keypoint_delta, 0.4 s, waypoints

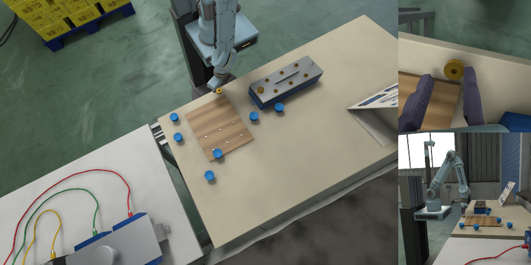R -18 792 569, -12 99 9, 64 1 77, 40. Base. Camera 837, -14 92 37, 99 15 0

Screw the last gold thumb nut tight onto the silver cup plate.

R496508503501501498496501501 B500500500
